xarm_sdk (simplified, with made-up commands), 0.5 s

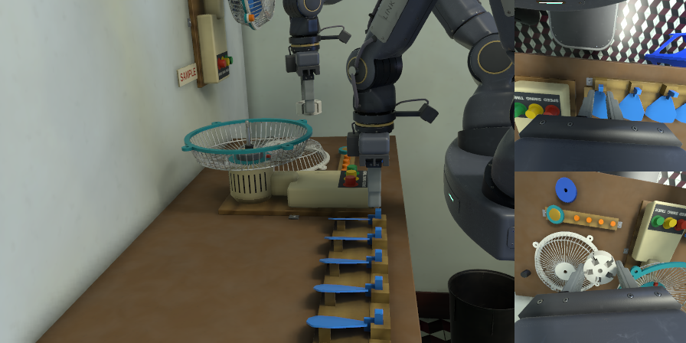R 465 -154 172, -1 0 -100, -23 97 0, 56. L 317 146 67, 0 0 -100, 0 100 0, 22. Base. Camera 311 1009 407, 23 -92 -31, -97 -21 -8
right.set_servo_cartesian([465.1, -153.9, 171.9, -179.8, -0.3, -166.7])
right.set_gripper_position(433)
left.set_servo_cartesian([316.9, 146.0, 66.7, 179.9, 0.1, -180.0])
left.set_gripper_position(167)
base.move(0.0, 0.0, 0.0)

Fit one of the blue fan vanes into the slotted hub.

right.set_servo_cartesian([529.8, -46.4, 207.2, -180.0, 0.2, -174.1])
right.set_gripper_position(396)
left.set_servo_cartesian([316.7, 146.1, 66.6, 179.9, 0.1, -180.0])
base.move(0.0, 0.2, 0.0)
